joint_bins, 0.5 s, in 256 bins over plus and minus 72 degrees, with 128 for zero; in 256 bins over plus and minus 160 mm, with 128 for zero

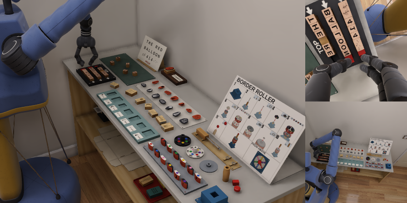R joints 125 -4 -110 123 -49 21 53, 428 206 58, -8 2 -100, -96 25 8, 24, tips 0 -24 177, 15 23 178, -15 21 177. Torso joints 535. Base. Camera 147 -1937 1065, 27 81 -52, 95 -32 0

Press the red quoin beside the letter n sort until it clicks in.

125 127 126 128 128 125 128 41 128 128 128 128 128 128 128 129 129 128 128 128 128
